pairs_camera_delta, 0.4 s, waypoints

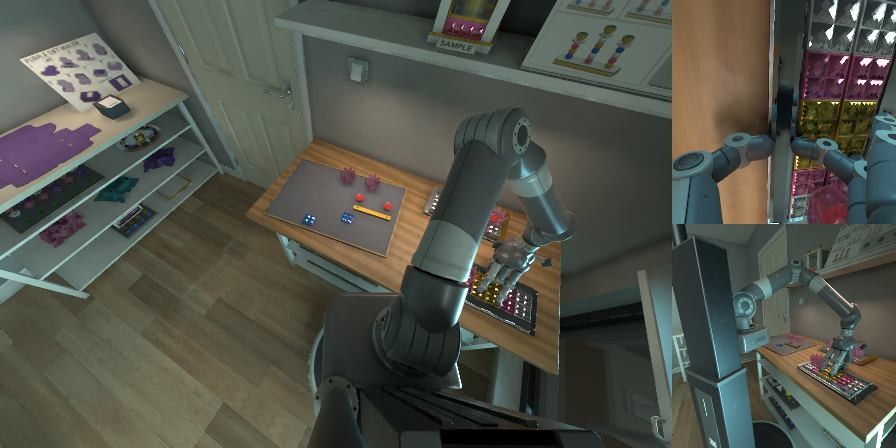R 574 180 831, -9 66 75, -47 64 -61, 18, tips 0 -23 158, 30 108 170, 0 18 161, -30 96 176. Camera 824, 0 -53 -85

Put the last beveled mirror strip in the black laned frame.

position x=-2 y=-7 z=-9 rotation rx=+0.0 ry=-0.1 rz=+0.0 grip=+6 thumb thumb_x=+0 thumb_y=-3 thumb_z=+0 index index_x=+0 index_y=+0 index_z=+0 middle middle_x=+0 middle_y=+3 middle_z=+0 ring ring_x=+0 ring_y=+0 ring_z=+0
